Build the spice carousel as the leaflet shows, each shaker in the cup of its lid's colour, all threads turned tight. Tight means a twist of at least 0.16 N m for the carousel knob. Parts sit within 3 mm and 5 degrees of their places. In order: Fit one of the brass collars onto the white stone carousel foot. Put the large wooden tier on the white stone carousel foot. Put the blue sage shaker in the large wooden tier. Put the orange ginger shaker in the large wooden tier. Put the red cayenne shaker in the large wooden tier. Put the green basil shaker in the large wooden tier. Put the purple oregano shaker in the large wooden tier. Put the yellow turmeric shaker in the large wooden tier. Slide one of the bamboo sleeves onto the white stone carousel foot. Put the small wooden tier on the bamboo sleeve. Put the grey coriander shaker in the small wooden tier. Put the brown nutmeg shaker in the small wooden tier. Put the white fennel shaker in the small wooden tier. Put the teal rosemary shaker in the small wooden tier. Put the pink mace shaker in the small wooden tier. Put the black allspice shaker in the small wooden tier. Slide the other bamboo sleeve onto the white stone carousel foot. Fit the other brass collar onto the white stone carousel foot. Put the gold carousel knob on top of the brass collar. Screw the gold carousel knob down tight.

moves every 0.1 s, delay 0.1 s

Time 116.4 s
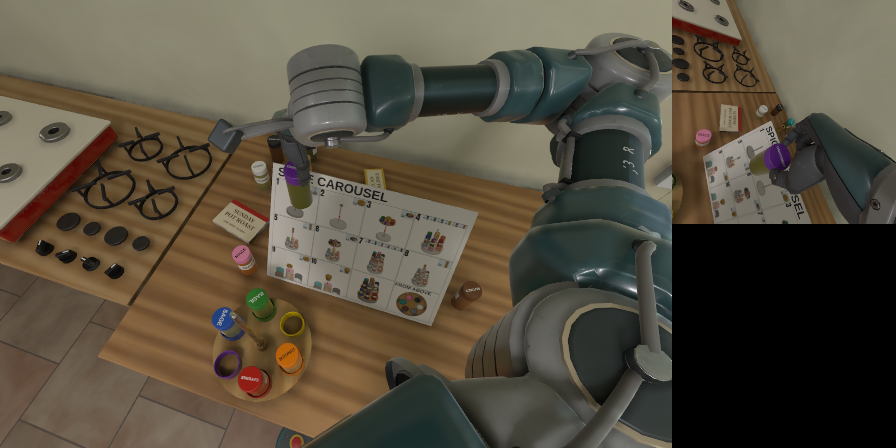C558 R480595337501600501457500591023t515520624i515571625m506545563r490542556l478542550e572554331 E471557

R461518463499491501500
R463518461499491502500
R465517460499492502500
R467517458499492502500
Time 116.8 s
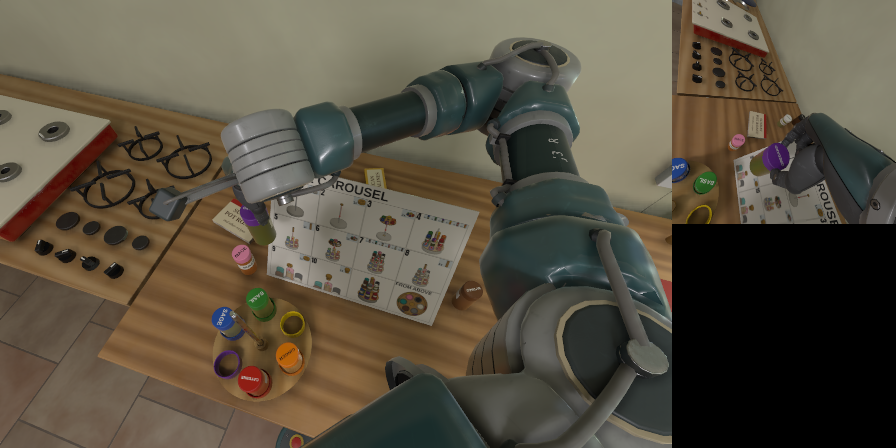C558 R464603322499600500446500584022t514521624i515571625m506545563r490543556l478542550e553559337 E471557

R469517456498491503500
R472517454498491503500
R476518452499492502500
R479520452499492501500
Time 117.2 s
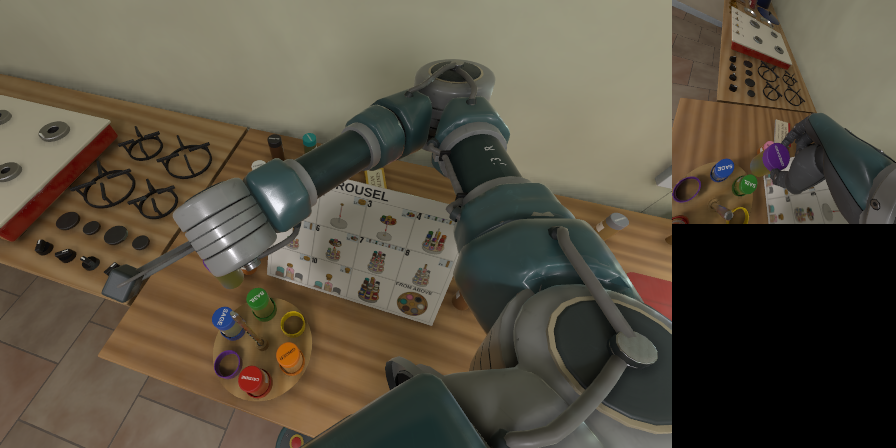C558 R451610304496600497436500577022t514521624i515570625m506545563r490543556l478542550e533566339 E471557

R484525453500493500500t503518496
R489531455501494499500e458514488
R495538460502495498500e462510488
R500543469503496497500
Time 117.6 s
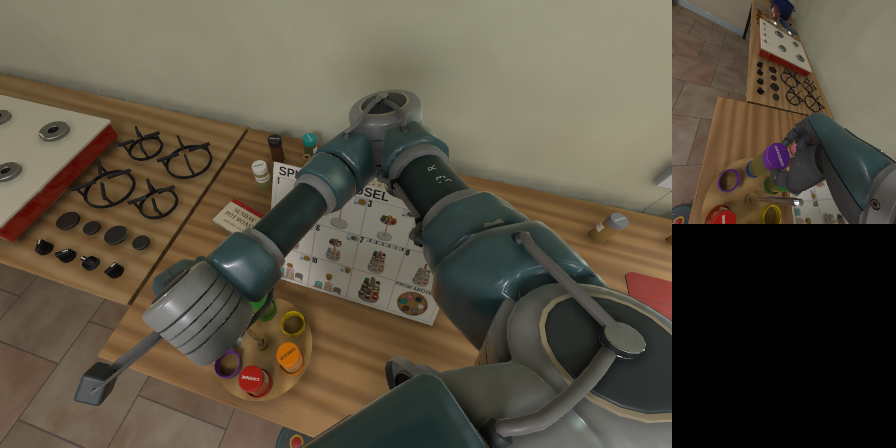C558 R445621284496600497429500570022t515521624i515570625m506545563r490543556l478542550e514574335 E471557

R502541480502497498500
R502535489501499499500
R501524495
R500514497
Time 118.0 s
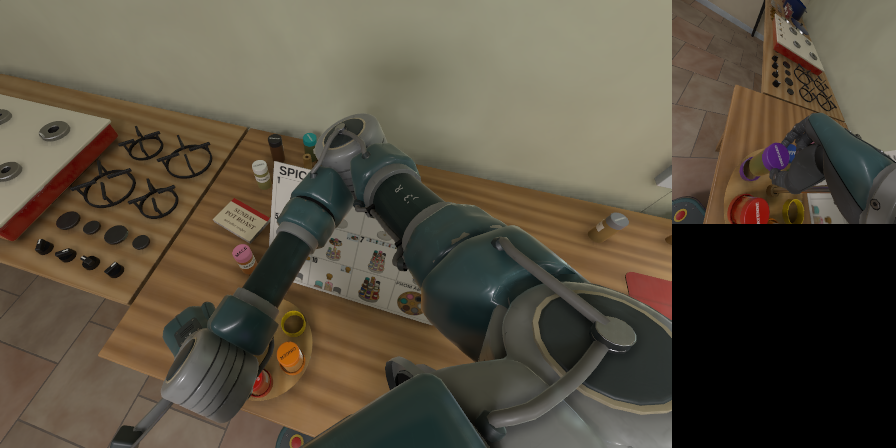C558 R445638275499600500426500567022t515521624i515570625m506545563r490543556l478542550e506581330 E471557

hold
R500501498
hold
hold
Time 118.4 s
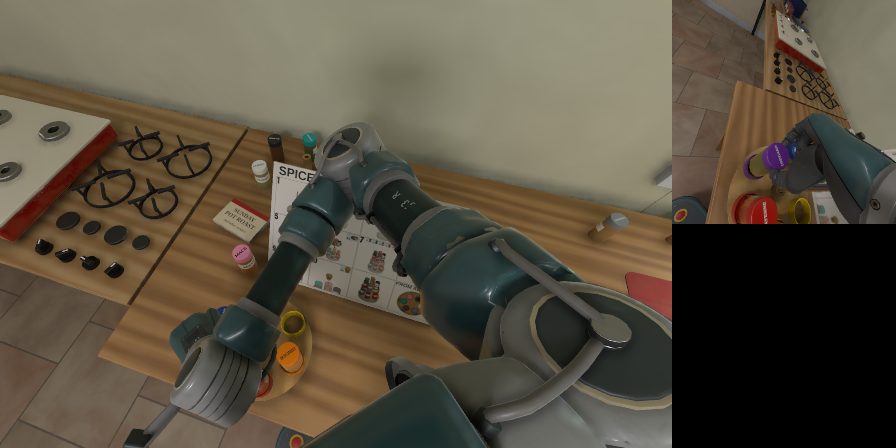C558 R445642275499600500426500567022t515521624i515570625m506545563r490543556l478542550e506583329 E471557

hold
hold
R500500500
hold
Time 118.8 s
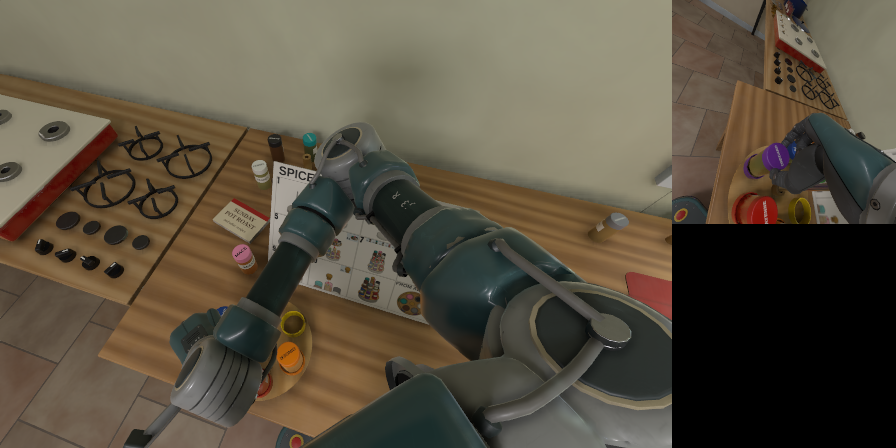C558 R445642275499600500426500567022t515521624i515570625m506545563r490543556l478542550e506583329 E471557

hold
hold
R500503500
R500507502
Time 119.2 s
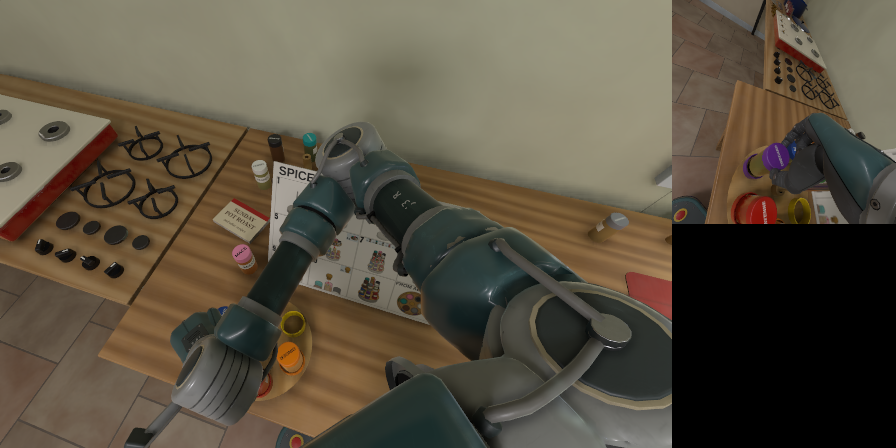C558 R445642275499600500426500567022t515521624i515570625m506545563r490543556l478542550e507583329 E471557

R500510501
R499510500
R500512500
R501513500
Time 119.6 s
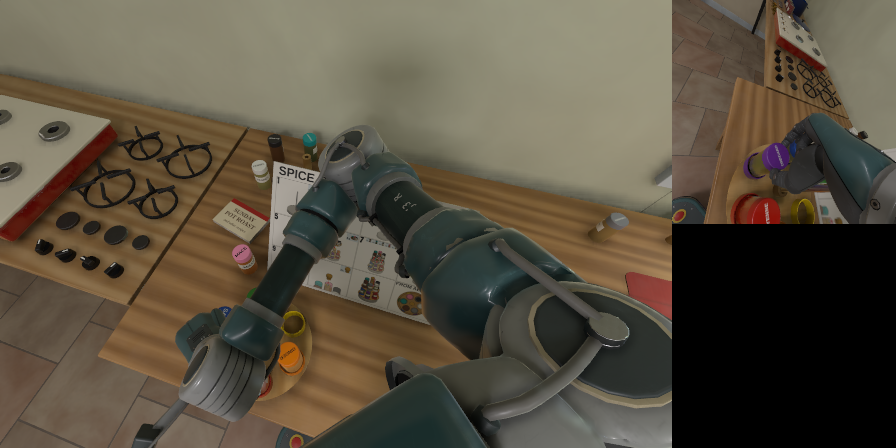C558 R445646276499600500426500567022t515521624i515570625m506545563r490543556l478542550e508584329 E471557

R501512500
R501509500
R500505499
hold
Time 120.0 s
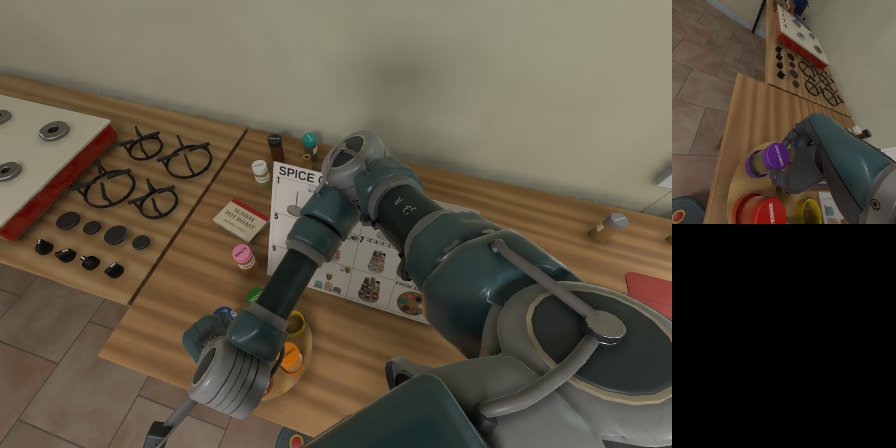C558 R446651277499600500426500567022t515521624i515570625m506545563r490543556l478542550e509586329 E471557

hold
R500501499501500499500
hold
hold
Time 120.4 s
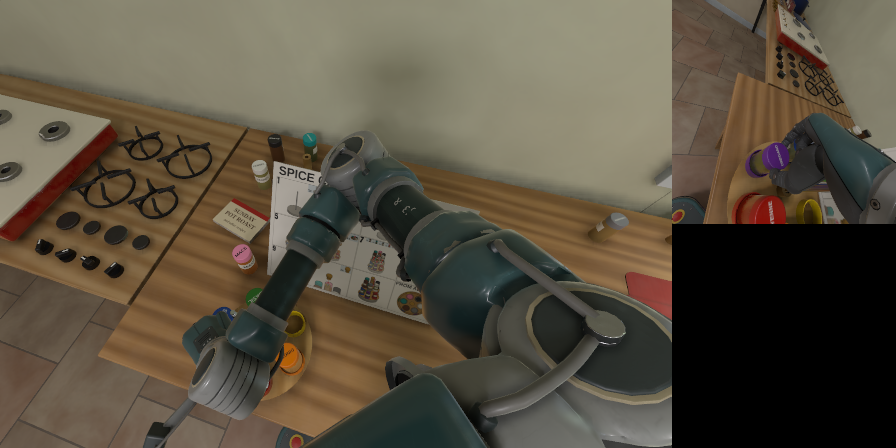C558 R446651277500600500426500567022t515521624i515570625m506545563r490543556l478542550e509586328 E471557

Rt501514497i502487497
Rt500505499i500495499
R501501499500501500500t500499500i500501500
Rt500499500i500501500
Rt500498500i500501500
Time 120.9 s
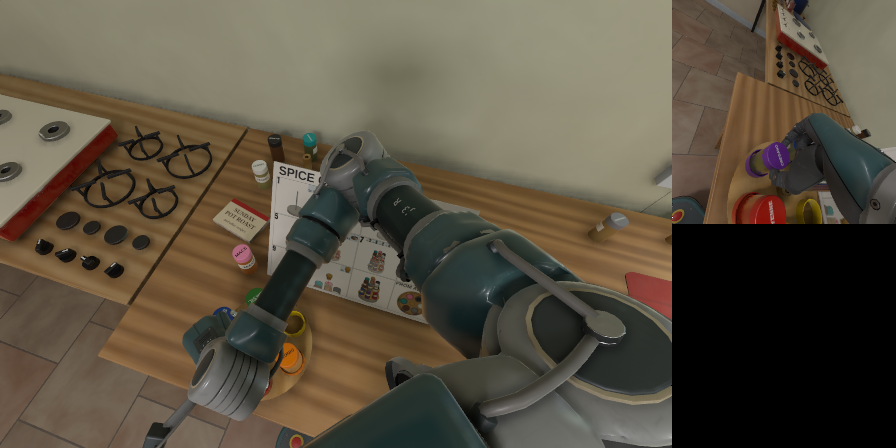C558 R446651277500600500426500568024t515520624i515572625m506545563r490543556l478542550e508586328 E471557

R499499499t500497500i500502500
R499492499t500494500i500506500m500500502r500499501l500499501
R499486498t500494500i500508500m500499505r500500503l501497503
R500487498m500500506r500499504l500499504
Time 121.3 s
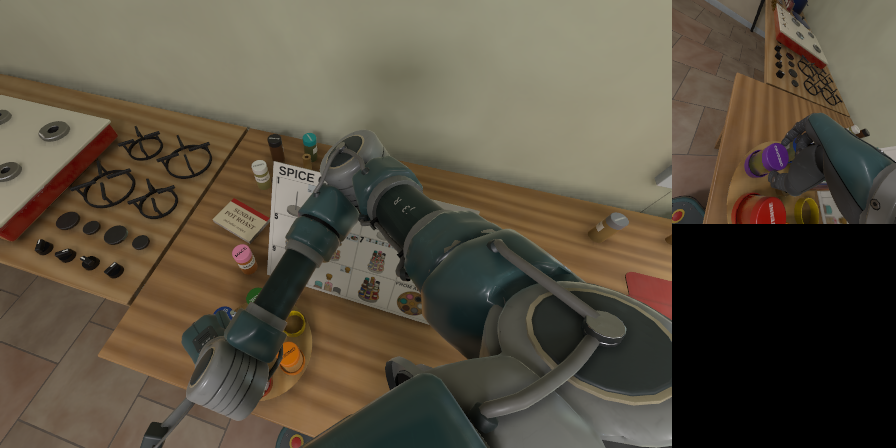C558 R446649277500600500427500568030t515515624i515576625m506545564r490543557l478541551e508586328 E471557

R499490498t500499500i500502500m500500506r500497505l500499503
R497486498t500498500i500502500m500500506r500498506l500499505
R492483496
R480491492t500499500r500501503l501500504e484500494
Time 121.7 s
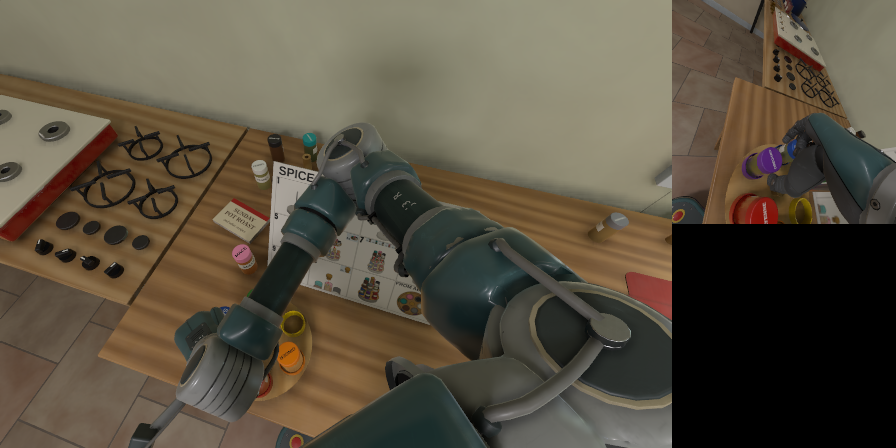C558 R445644276500600500427500568036t515512624i515581625m506544572r490540563l478539557e507584329 E471557

R467500489r500500502l501500502e476506487
R463504487m500500501
R466503487
R476501491
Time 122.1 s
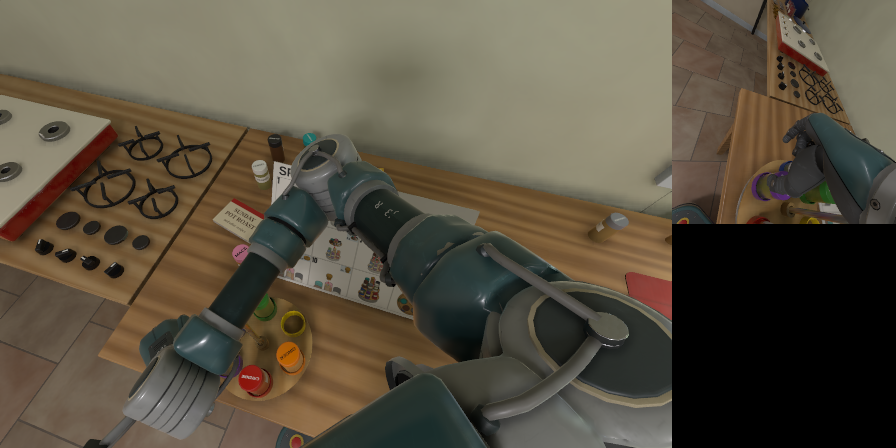C558 R433643272500600500426500568037t515511624i515582625m506544574r490540566l479539559e498585325 E471557

R486500495
R494500497
hold
R500500499
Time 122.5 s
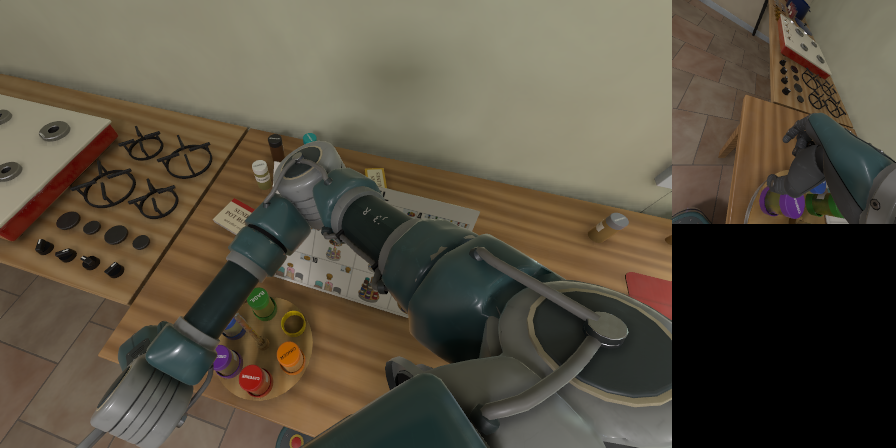C558 R427643270500600500426500568037t515511624i515582625m506544574r490540566l479539559e492585321 E471557

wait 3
B501502500
B504509500
B509520500
B515531500
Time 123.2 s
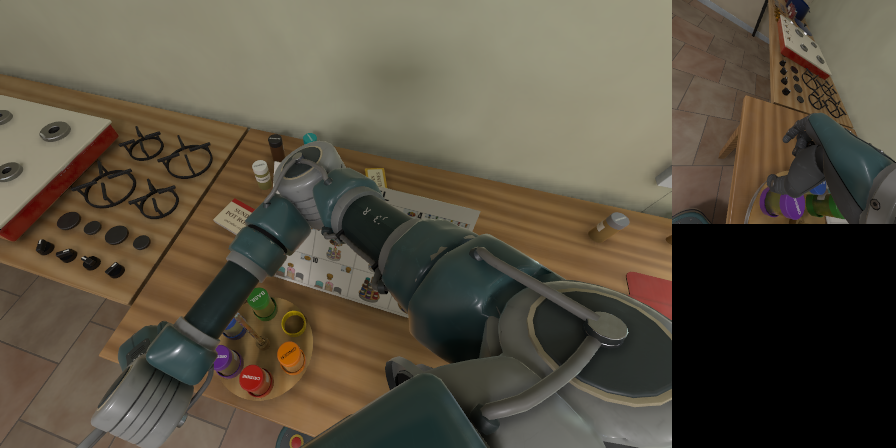C558 R427643270500600500426499568037t515511624i515582625m506544574r490540566l479539559e491585321 E471557

B519541499
B523549499
B525554499
B527558499
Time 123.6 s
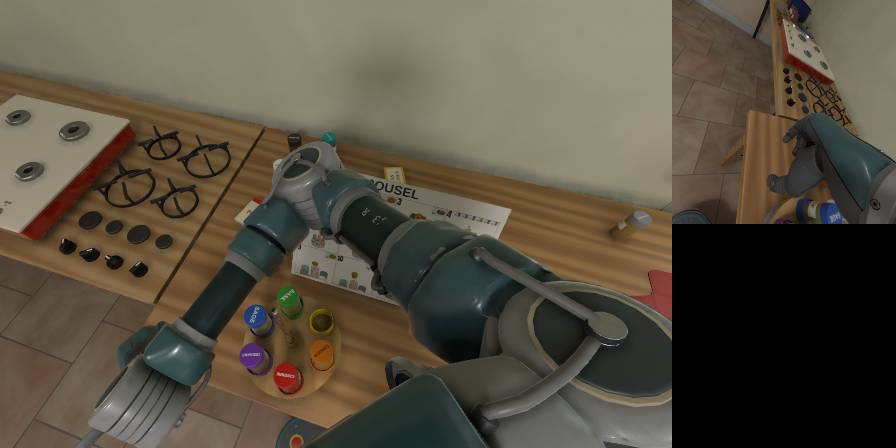C558 R426644270500600500426500568037t515511624i515582625m506544574r490540566l479539559e491585321 E471557

B528560499
B528561499
B527559500
B526556499
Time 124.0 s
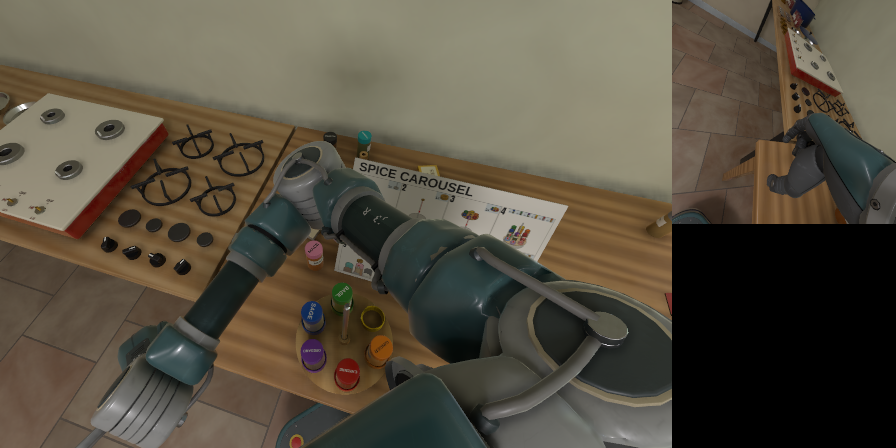C558 R427643270500600500426500568037t515511624i515582625m506544574r490540566l479539559e493585321 E471557

B524550499
B520543499
B516535500
B512525500
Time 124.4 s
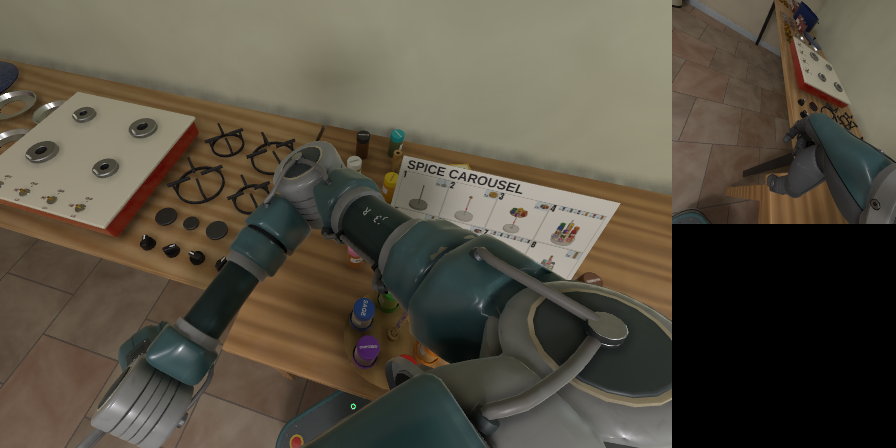C558 R427644270500600500426500568037t515511624i515582625m506544574r490540566l479539559e494585321 E471557

B507515500
hold
hold
hold
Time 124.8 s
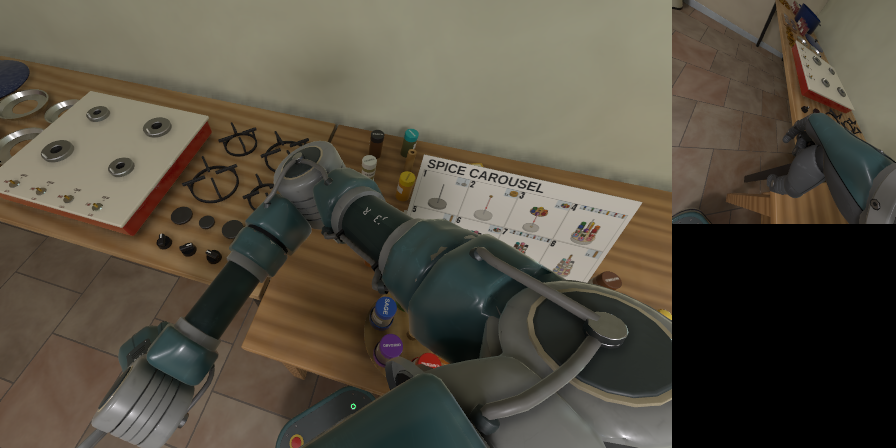C558 R428644270500600500426500568037t515511624i515582625m506544574r490540566l479539559e494585321 E471557

hold
hold
R506497507500504500500 B500500500
R516493517500508500500
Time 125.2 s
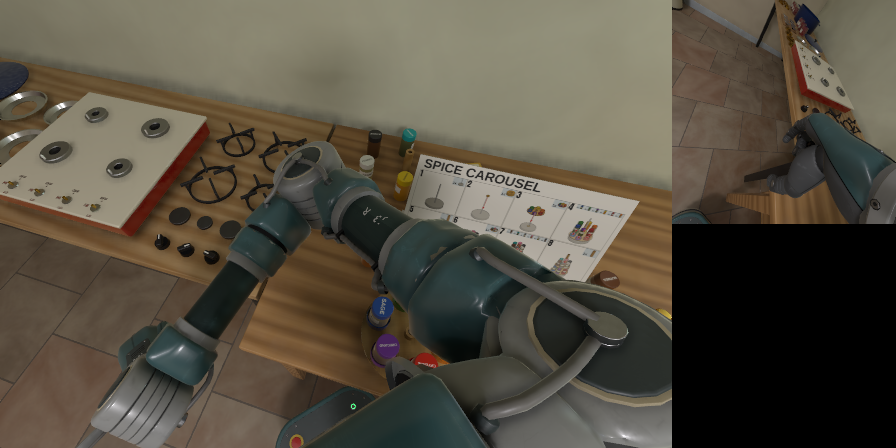C558 R427643270500600500426500568037t515511624i515582625m506544574r490540566l479539559e492585321 E471557

R527496529500512500500
R534503537500515500500
R537507540500517500500e539495519
R538507540500518500500e533480520
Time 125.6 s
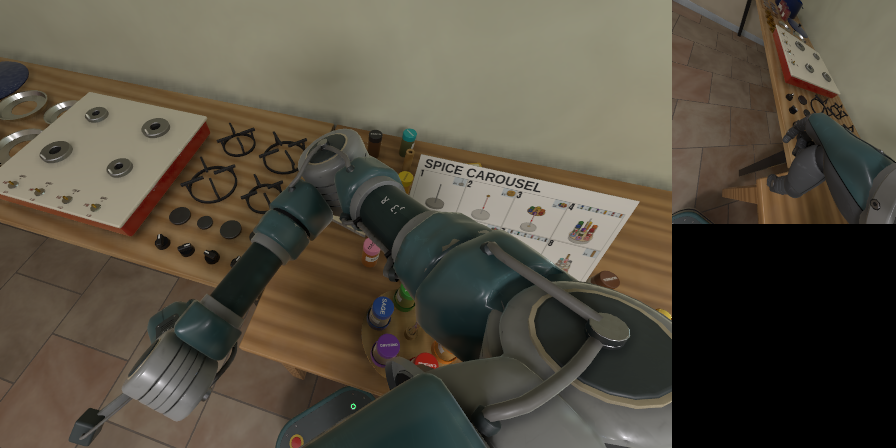C558 R437643282500600500439500579037t515511624i515582625m506544574r490540566l479539559e503584327 E471557

R537506540500518500500e532474520
R536505541500517500500
R537504540500517500500
R537503540500518500500
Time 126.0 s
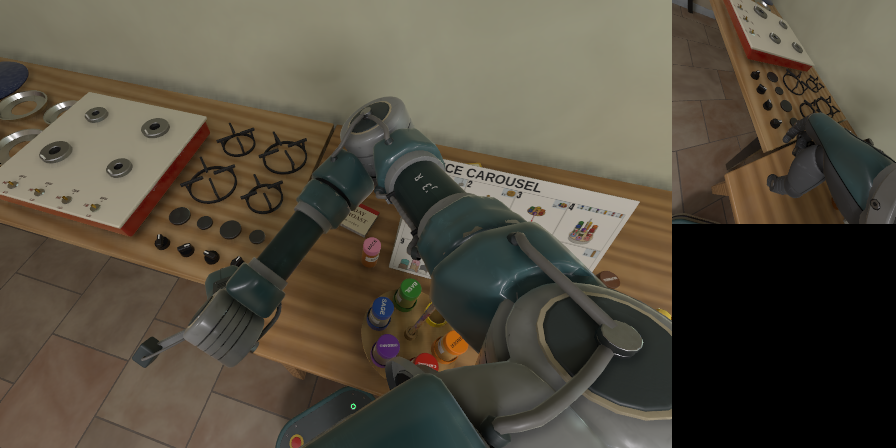C558 R453645299499600500461500592037t515511624i515582625m506544574r490540566l479539559e518576335 E471557

R537502540500518499500
R536502541500518499500
R536501541500518499500
R537501541501519499500
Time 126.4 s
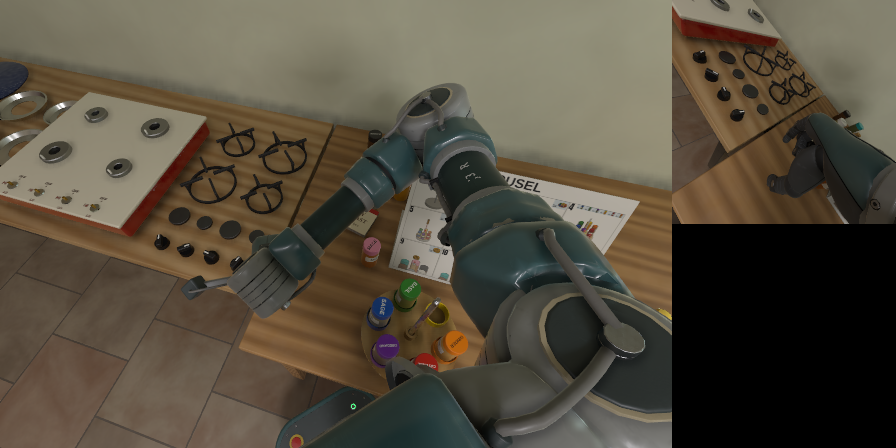C558 R468646317499600499486501599037t515511624i515582625m506544574r490540566l479539559e537573337 E471557

R537501540501519499500
R537501540500519499500
R538500540500519499500
R538500539500519499500
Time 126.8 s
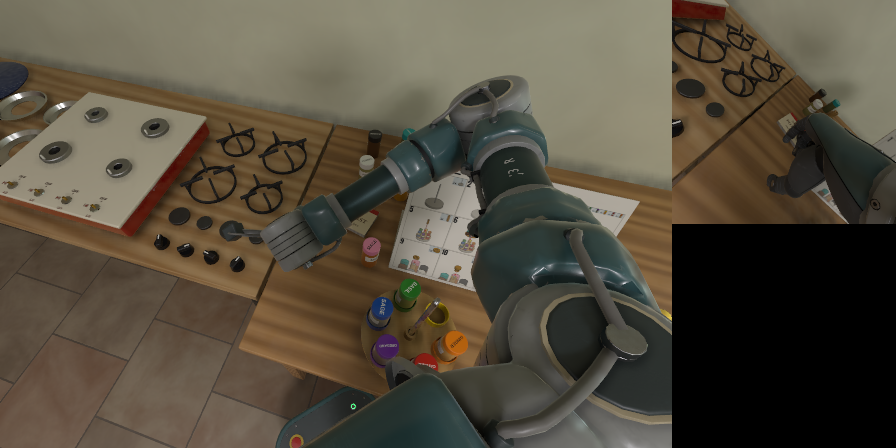C558 R484647335500600499514501599037t515511624i515582625m506544574r490540566l479539559e553569336 E471557

R538500538500519499500
R537501538500519499500
R537500539500519499500
R536500541500519498500
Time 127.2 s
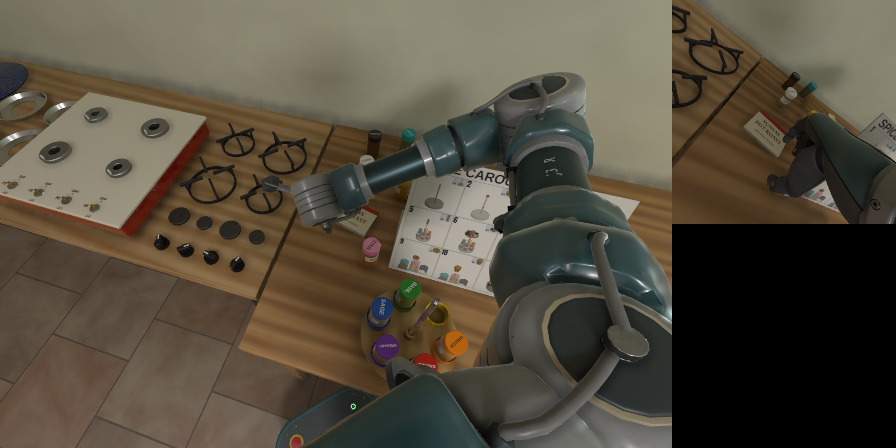C558 R500648352501600499541501591037t515511624i515582625m506544574r490540566l479539559e565566332 E471557

R535499542500519498500
R533500543499518498500
R533500543499518499500
R534499542500519499500
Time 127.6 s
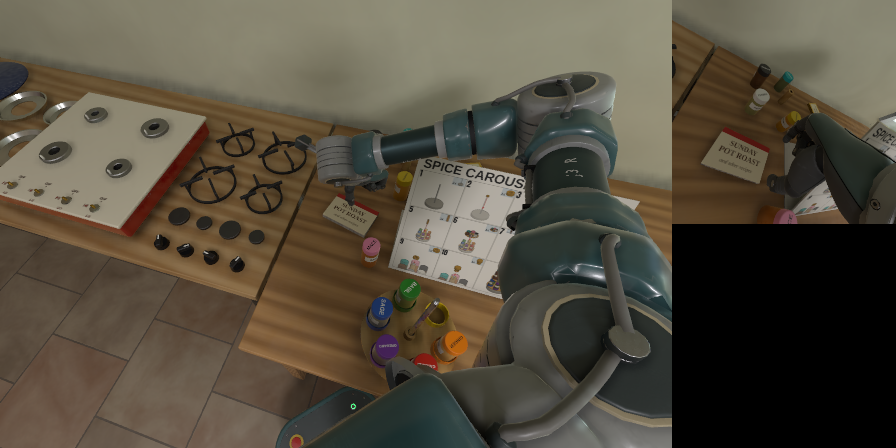C558 R515648370503600497565501576037t515511624i515582625m506544574r490540566l479539559e570565331 E471557

R535500538500519499500
R535502533501519500500
R536505525502519500500
R536506517503518501500
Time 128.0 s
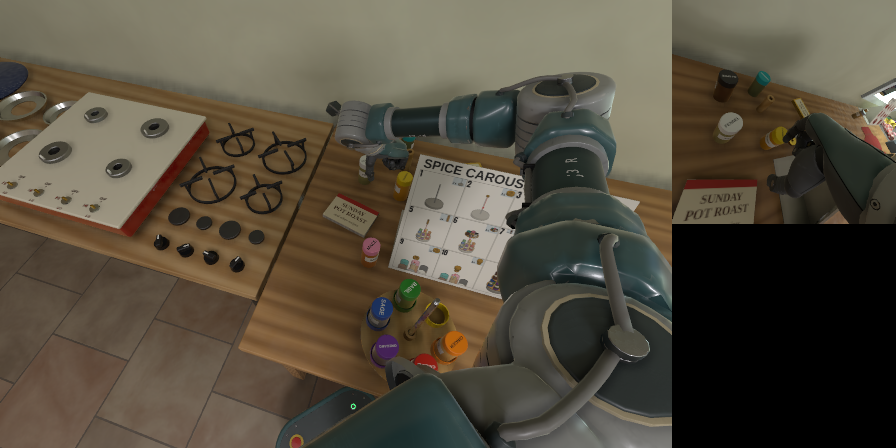C558 R530649387502600495583501555037t515511624i515582625m506544574r490540566l479539559e569565331 E471557

R531509510503516501500
R525513505503513501500
R515513501502507500500
R507510500502503500500
